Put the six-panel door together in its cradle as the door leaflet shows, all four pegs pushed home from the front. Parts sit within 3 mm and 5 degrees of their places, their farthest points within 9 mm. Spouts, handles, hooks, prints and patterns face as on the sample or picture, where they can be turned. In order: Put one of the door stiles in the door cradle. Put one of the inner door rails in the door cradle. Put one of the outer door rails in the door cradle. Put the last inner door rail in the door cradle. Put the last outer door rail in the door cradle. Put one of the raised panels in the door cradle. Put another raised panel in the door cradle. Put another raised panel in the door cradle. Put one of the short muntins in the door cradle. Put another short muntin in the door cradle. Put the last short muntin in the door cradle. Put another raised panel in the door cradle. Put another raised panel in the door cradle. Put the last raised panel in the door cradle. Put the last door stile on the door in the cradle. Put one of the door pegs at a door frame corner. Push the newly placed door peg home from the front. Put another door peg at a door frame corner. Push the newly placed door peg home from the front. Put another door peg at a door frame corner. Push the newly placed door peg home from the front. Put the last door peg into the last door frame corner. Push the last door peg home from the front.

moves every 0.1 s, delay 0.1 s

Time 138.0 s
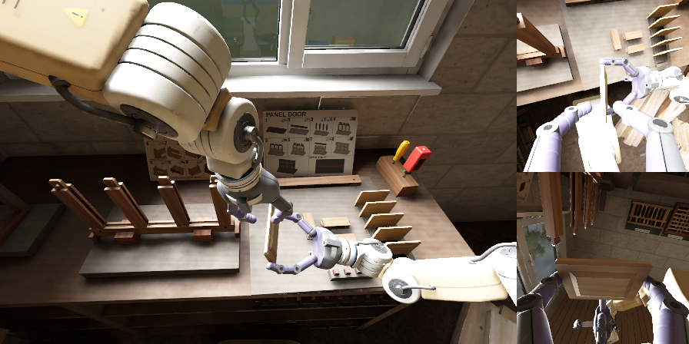C546 R510614309403478509488511401107t500438647i500561648e605584277 L503590307522597514597480486027t500522646i500478647e438495290 E500546

L505524502500500499500i500505500
L504518501t500496500i500505500
L501509500t500496500i500505500
L499503499t500496500i500505500
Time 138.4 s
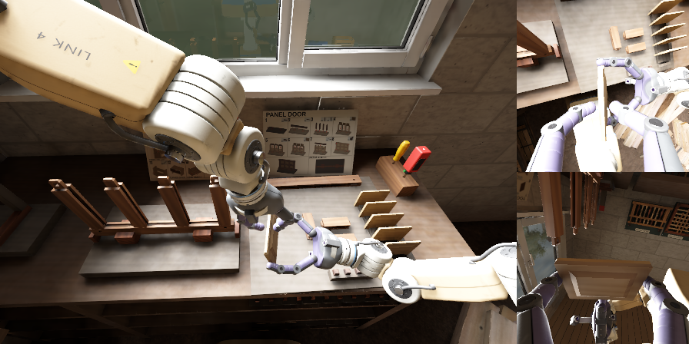C546 R510614309403478509488511401107t500438647i500561648e605584277 L506599308523596513597479486017t500517646i500483647e442501293 E500546

Lt500496500i500505500
Lt500496500i500505500
Lt500496500i500505500
Lt500495500i500505500
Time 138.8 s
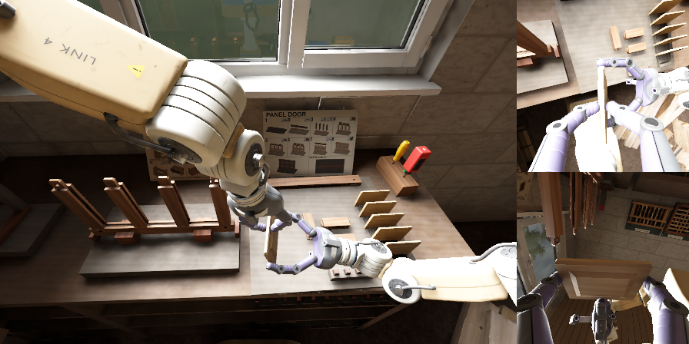C546 R510614309403478509488511401107t500438647i500561648e605584277 L506600308523596513597479486007t500512646i500489647e443502293 E500546

Lt500495498i500509496
Lt500483491i500526485
Lt500473483i500540471
Lt500470480i500542467
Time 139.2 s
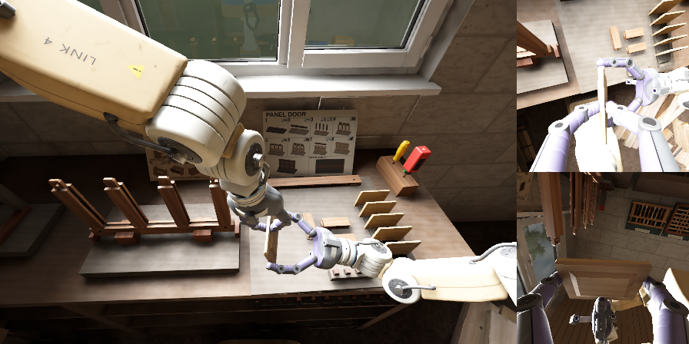C546 R510614309403478509488511401107t500438647i500561648e605584277 L506600308523596513597479486002t500510645i500491646e443502293 E500546

Lt500470480i500543467
Lt500471481
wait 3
L499498498
hold
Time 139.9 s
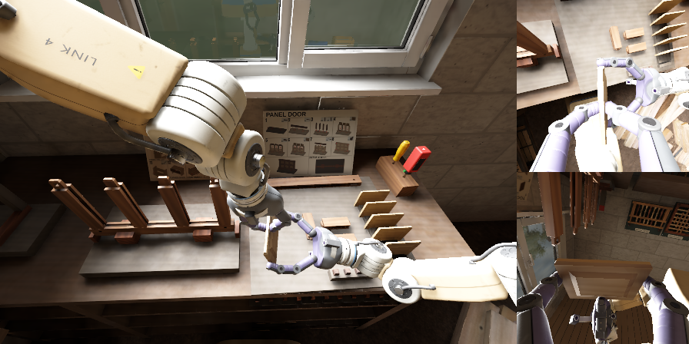C546 R510614309403478509488511401107t500438647i500561648e605584277 L506600308523596513597479486001t500509645i500491646e443502293 E500546

hold
R499499499t500511502i500483502
Rt500504501i500494501
Rt500499500i500501500
Rt500497500i500503500
Rt500495500i500505501
Rt500488499i500510500
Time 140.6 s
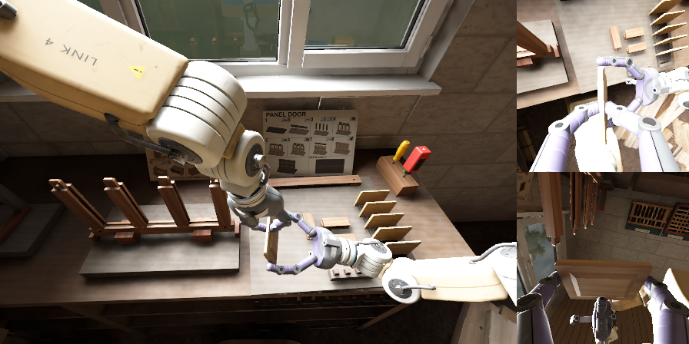C546 R510614309403478509488511401112t500435647i500564647e605584277 L506600308523596513597479486001t500509645i500491646e443502293 E500546

Rt500491499
Ri500505499
hold
hold
L499498498
